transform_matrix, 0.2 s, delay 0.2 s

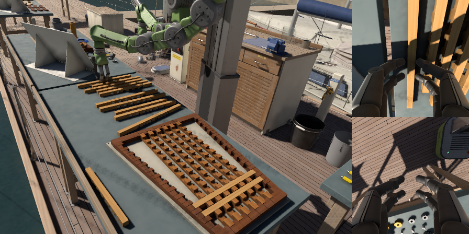R 215 -608 85, 0 0 -100, 0 100 0, 23, tips 18 -19 146, 18 19 146, -18 19 146, -18 -19 146. L 517 -198 30, -1 0 -100, -37 93 0, 22, tips 19 19 146, 18 -19 146, -18 -19 146, -18 19 146. Base. Camera 523 1213 633, -27 -81 -52, -96 28 7
right matrix: -1.000 0.000 0.000 0.215 0.000 1.000 -0.001 -0.608 0.000 -0.001 -1.000 0.085; gripper: 0.023; thumb: 0.018 -0.019 0.146; index: 0.018 0.019 0.146; middle: -0.018 0.019 0.146; ring: -0.018 -0.019 0.146
left matrix: -0.930 -0.367 -0.007 0.517 -0.367 0.930 0.001 -0.198 0.006 0.004 -1.000 0.030; gripper: 0.022; thumb: 0.019 0.019 0.146; index: 0.018 -0.019 0.146; middle: -0.018 -0.019 0.146; ring: -0.018 0.019 0.146
base: 0.000 0.000 0.000

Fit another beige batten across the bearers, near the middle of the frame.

right matrix: -1.000 0.000 0.000 0.215 0.000 1.000 0.000 -0.608 0.000 0.000 -1.000 0.085; thumb: 0.018 -0.019 0.147; index: 0.018 0.019 0.147; middle: -0.018 0.019 0.147; ring: -0.018 -0.019 0.147
left matrix: -0.931 -0.366 -0.001 0.517 -0.366 0.931 0.000 -0.199 0.001 0.000 -1.000 0.019; gripper: 0.013; thumb: 0.019 0.017 0.146; index: 0.018 -0.014 0.146; middle: -0.018 -0.014 0.146; ring: -0.018 0.013 0.146
